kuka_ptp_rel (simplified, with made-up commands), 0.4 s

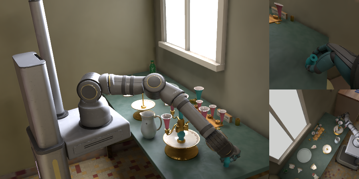R joints 31 86 -49 58 108 68 -79, 472 -370 32, 10 36 -93, 97 -25 0, 24, tips 13 19 104, 20 56 105, 5 55 105. Torso joints 564. Base. Camera -285 -1009 761, 44 81 -38, 86 -50 -7

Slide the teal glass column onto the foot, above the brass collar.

PTP_REL {A1 -1.18, A2 -2.87, A3 -0.60, A4 2.72, A5 -1.10, A6 1.07, A7 0.40}
GRIP(8.6)
SET_index({index_x -0.4, index_y -1.3, index_z -0.2})
SET_middle({middle_x 0.2, middle_y -1.0, middle_z -0.6})
